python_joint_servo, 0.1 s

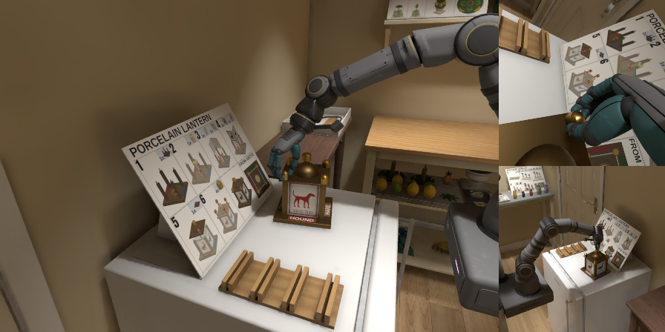R joints 15 28 14 90 33 44 -73, 558 56 132, 0 0 -100, 65 76 0, 13, tips 12 26 104, 19 51 105, 4 52 104. Torso joints 542. Base. Camera 344 727 459, 39 -83 -40, -91 -41 -3
arm.servo_j([0.265, 0.481, 0.244, 1.572, 0.571, 0.776, -1.278])
arm.gripper.move(0.013)
arm.move_thumb(0.012, 0.026, 0.104)
arm.move_index(0.019, 0.051, 0.105)
arm.move_middle(0.004, 0.052, 0.104)
torso.move(0.542)
base.move(0.000, 0.000, 0.000)

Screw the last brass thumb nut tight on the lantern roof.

arm.servo_j([0.007, 0.338, 0.031, 1.762, 0.409, 0.458, -0.632])
arm.gripper.move(0.000)
arm.move_thumb(0.017, 0.055, 0.089)
arm.move_index(0.017, 0.032, 0.095)
arm.move_middle(0.004, 0.043, 0.100)
